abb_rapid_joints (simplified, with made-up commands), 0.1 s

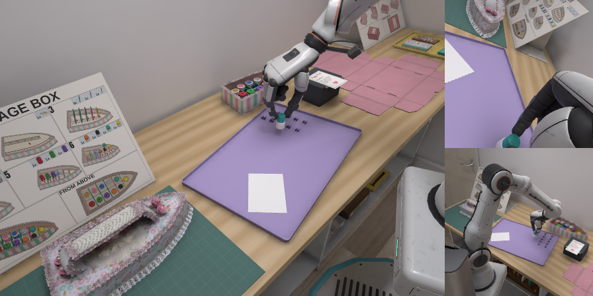R joints 41 16 116 35 62 -131, 510 -201 82, 4 2 -100, 78 63 4, 5, tips 22 48 176, 22 86 177, 9 63 98, -14 57 87, -30 57 78. Torso joints 485. Base. Camera 327 534 570, 36 -68 -64, -90 -42 -5
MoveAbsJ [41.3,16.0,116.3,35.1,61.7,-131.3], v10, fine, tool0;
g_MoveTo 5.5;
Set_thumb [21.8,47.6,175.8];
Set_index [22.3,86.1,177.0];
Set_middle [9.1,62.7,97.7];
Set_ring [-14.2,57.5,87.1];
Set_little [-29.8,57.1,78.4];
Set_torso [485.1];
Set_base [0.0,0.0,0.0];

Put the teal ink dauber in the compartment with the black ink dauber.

MoveAbsJ [42.9,19.8,107.6,30.3,66.4,-127.9], v400, fine, tool0;
g_MoveTo 0.0;
Set_thumb [22.4,54.5,173.7];
Set_index [23.2,79.1,175.1];
Set_middle [9.1,62.7,93.7];
Set_ring [-14.2,58.5,83.1];
Set_little [-29.8,58.1,75.4];
